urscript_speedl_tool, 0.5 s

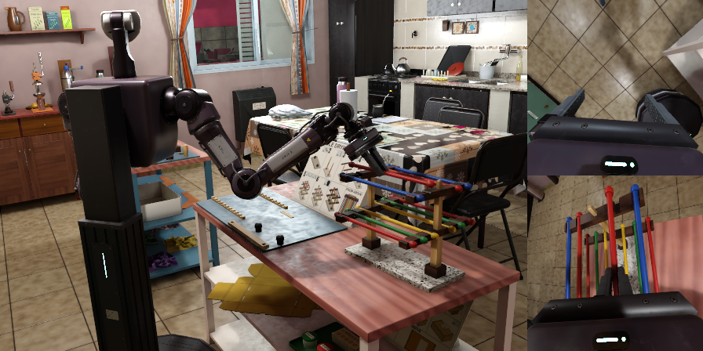R 331 412 1436, 53 80 -28, -78 33 -53, 11. L -764 659 2095, -4 99 15, 93 9 -35, 110. Base. Camera 725, -1 27 96, 100 5 0

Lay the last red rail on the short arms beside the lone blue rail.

speedl(in_tool([0.011, 0.007, 0.009, -0.02, 0.01, 0.02]), a=5) # right
rq_move(255) # right
speedl(in_tool([0.000, 0.000, 0.000, 0.00, 0.00, 0.00]), a=5) # left
rq_move(0) # left
set_base([0.000, 0.000, 0.000])
